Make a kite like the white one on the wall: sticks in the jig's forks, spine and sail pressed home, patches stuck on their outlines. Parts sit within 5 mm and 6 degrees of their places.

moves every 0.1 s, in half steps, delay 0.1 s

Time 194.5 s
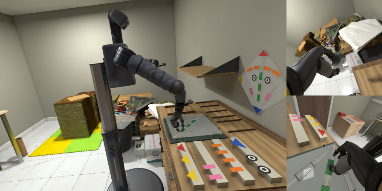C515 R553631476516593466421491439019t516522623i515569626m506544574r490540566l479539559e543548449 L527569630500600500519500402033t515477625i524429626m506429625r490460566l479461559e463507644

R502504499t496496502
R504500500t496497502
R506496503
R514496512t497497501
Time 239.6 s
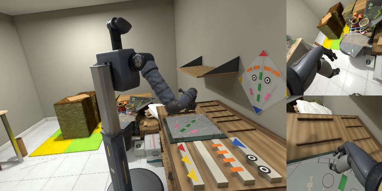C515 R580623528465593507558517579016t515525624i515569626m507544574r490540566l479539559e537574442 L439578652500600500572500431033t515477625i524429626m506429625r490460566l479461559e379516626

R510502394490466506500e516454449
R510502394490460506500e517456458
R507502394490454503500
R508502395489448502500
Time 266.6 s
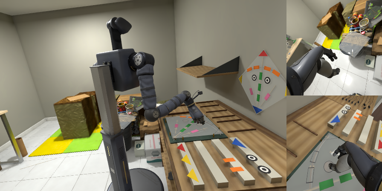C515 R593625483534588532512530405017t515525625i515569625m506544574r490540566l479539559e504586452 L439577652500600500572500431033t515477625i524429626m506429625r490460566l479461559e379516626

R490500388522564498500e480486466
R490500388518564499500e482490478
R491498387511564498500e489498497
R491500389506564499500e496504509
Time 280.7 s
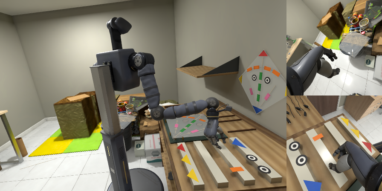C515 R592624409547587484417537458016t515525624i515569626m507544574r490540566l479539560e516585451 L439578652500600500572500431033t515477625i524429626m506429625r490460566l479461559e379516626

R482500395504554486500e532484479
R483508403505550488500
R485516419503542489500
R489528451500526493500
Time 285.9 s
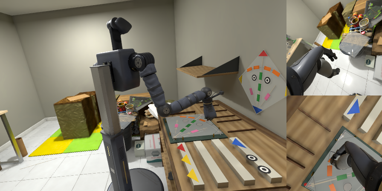C515 R612623492513576564510563423000t515539624i518550625m507545563r490542556l478542551e526586463 L439578652500600500572500431033t515477625i524429626m506429625r490460566l479461559e379516626

R503520489491500496500t502509497r500501499l500500499
R502510492
hold
hold
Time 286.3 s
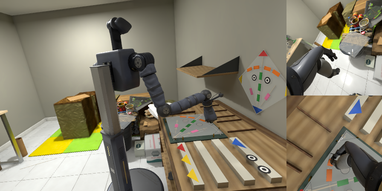C515 R613628490514578560511559420000t515539624i518550625m507545563r490543556l478542551e525586462 L439578652500600500572500431033t515477625i524429626m506429625r490460566l479461559e379516626

hold
R500506496488504495500t502507498i500493498
R499512491477506493500t502505498i500495498m500500501r500500501l501500501
R498510497471504489500t502504499i500497499m500499502r500500502l501499502
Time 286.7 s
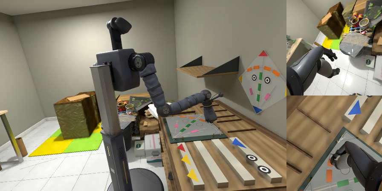C515 R613629489517581556511555417000t515539624i517550625m507545563r490543555l478542551e524586463 L439578652500600500572500431033t515477625i524429626m506429625r490460566l479461559e379516626

R498506504465502488500t502504499i500498500m500499503r500499503l501499503
R496504509465500488500t501504499i500499500m500499504r500499504l500499503
R496504509463500489500t501503499m500500504l500499503
R496504509460500487500i500498500m500500503r500499503e508500509
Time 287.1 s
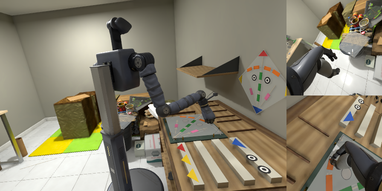C515 R613630489523590537513535407000t515539624i517551625m507544566r490542559l479540553e524587464 L439578652500600500572500431033t515477625i524429626m506429625r490460566l479461559e379516626

R497504511453500483500m500500503l501500502e510498513
R495504512450500483500t500502500r500499502
R495506512454500485500i500499500l500500502
R498508508472500491500m500500501r500500502
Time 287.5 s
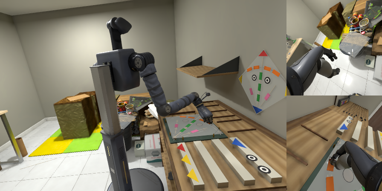C515 R612631490534594506515501401000t515538624i517550625m507544570r490541562l479540556e525586467 L439577652500600500572500431033t515477625i524429626m506429625r490460566l479461559e379516626

hold
Rm500500501
hold
hold
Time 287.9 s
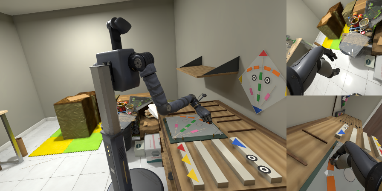C515 R612631491538592494515487402000t515539625i517551625m507544571r490541564l478540558e526586470 L439578652500600500572500431033t515477625i524429626m506429625r490460566l479461559e379516626

hold
R501506497t500501500i500499500
R501506495
R502506492t500499500i500501500
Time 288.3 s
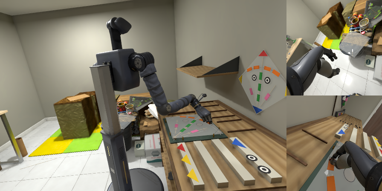C515 R612631491538592494515487402000t515539625i517551626m507544571r490541564l478540558e526586470 L439578652500600500572500431033t515477625i524429626m506429625r490460566l479461559e379516626

R502506487t500498500i500502500
R501506486t500497499i499504500
R503508485t500496500i499507501
R503506485t500489499i498521500m500500501r500500501l500500501
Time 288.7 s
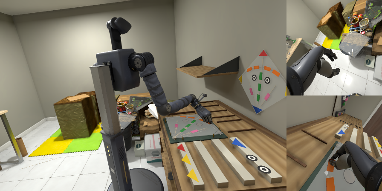C515 R612631489538592494515488402000t515535625i517550625m507544571r490541564l478540558e526586469 L439578652500600500572500431033t515477625i524429626m506429625r490460566l479461559e379516626

R501506486t499486499i497526499m500500502r500500502
R501506486t499484500i497529498
Rt498487500i499506499m500500502l501500501
Rt498489500i501495500
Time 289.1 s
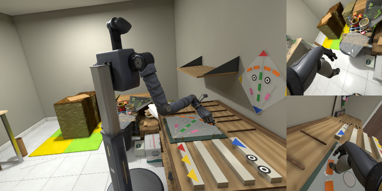C515 R613631487538592494515488402020t517525623i514577624m507544573r490541565l478540558e526586467 L439578652500600500572500431033t515477625i524429626m506429625r490460566l479461559e379516626

R500506500500500500500t497491501i501491501l500499501
hold
hold
R500506500t497495501
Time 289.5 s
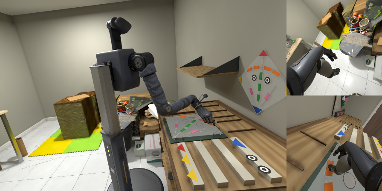C515 R613631487539592494515487402020t516521623i515569625m507544574r490541566l478539560e526586467 L439578652500600500572500431033t515477625i524429626m506429625r490460566l479461559e379516626

hold
Rt496497502l501500500
hold
Rt496498501
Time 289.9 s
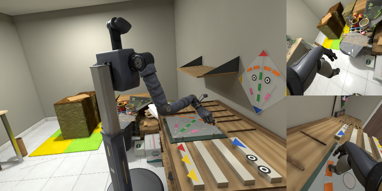C515 R613631487539592494515487402021t516520624i515569626m507544574r490541566l478539560e526586467 L439578652500600500572500431033t515477625i524429626m506429625r490460566l479461559e379516626

R500508500t496498501
R499502503t496498500
R496496509t496498500
R492496521t497499500
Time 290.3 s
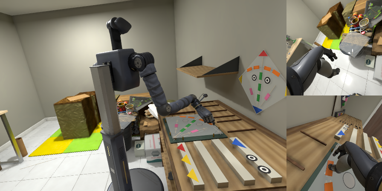C515 R613630487538592494515488402020t515522625i515569626m507544574r490541566l479539560e526586467 L439578652500600500572500431033t515477625i524429626m506429625r490460566l479461559e379516626

R490500527t500501500
R492506518t502505500
R497510506t503505499
hold
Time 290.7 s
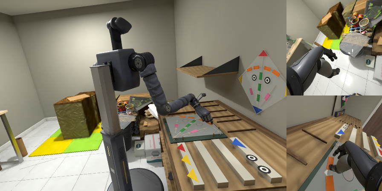C515 R611630492538592494515488402018t513523625i515569626m507544574r490541566l479539560e525587470 L439578652500600500572500431033t515477625i524429626m506429625r490460566l479461559e379516626

R501504495t502502499
R506498490
R508492479
R514492461
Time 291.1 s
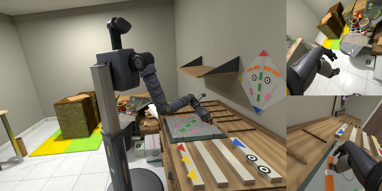C515 R612630491538592494515488402015t516526624i515569626m507544574r490541566l479539560e525587469 L439578652500600500572500431033t515477625i524429626m506429625r490460566l479461559e379516626

R515500454t500499501e507494468
R510508469
R505510488
hold
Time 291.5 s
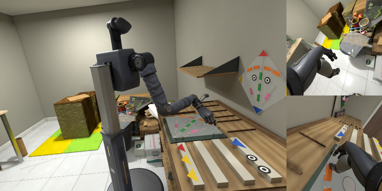C515 R614631484538592494515488402016t516525625i515569626m507544574r490541566l479539560e526586465 L439577652500600500572500431033t515477625i524429626m506429625r490460566l479461559e379516626

R500506500t499500500
hold
hold
R500482500
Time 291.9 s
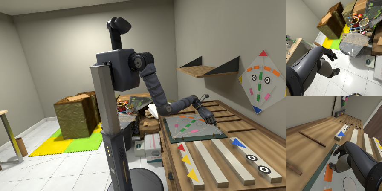C515 R614631484538592494515488402015t516526625i515569626m507544574r490541566l479539560e526586465 L439578652500600500572500431033t515477625i524429626m506429625r490460566l479461559e379516626

R500458500
R502432499
R499420498
R498426501e517492490
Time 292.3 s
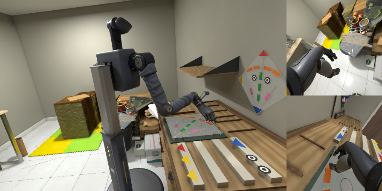C515 R614621483538592494515488402016t515525625i515569626m507544574r490541566l479539560e527585464 L439578652500600500572500431033t515477625i524429626m506429625r490460566l479461559e379516626

R500444500
R502470499
hold
hold
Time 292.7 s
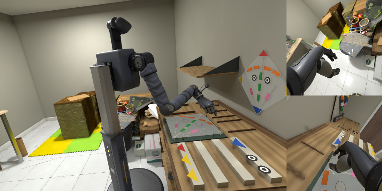C515 R614611483538592494515488402016t515525625i515569626m507544574r490541566l479539560e529584462 L439578652500600500572500431033t515477625i524429626m506429625r490460566l479461559e379516626

hold
R498500501
Rt500496501i500505501
R500500500t500485502i499517502
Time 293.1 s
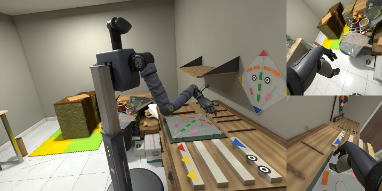C515 R614611484538592494515488402016t515525625i515569626m507544574r490541566l479539560e529584462 L439578652500600500572500431033t515477625i524429626m506429625r490460566l479461559e379516626

Rt500472500i500526500
Rt500468498i500528498
Rt501476496i501521496
hold
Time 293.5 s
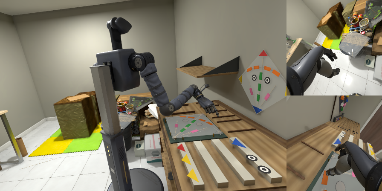C515 R614611484538592494515488402061t515496625i515599626m507544574r490541566l479539560e529584462 L439578652500600500572500431033t515477625i524429626m506429625r490460566l479461559e379516626

hold
Rt500499500i500501500
hold
hold
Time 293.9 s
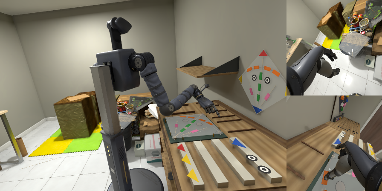C515 R614611484538592494515488402073t515487623i515606623m507544574r490541566l479539560e529584462 L439578652500600500572500431033t515477625i524429626m506429625r490460566l479461559e379516626

B500500502
B500500511
B500500522
L497500499 B500500526
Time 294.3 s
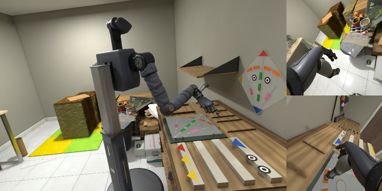C515 R614611487538592495517488402072t515488623i515606624m507544574r490541566l479539560e530584463 L436577652500600500574500432033t515477625i524429626m506429625r490460566l479461559e378516626

B500500516
L500500500
hold
hold
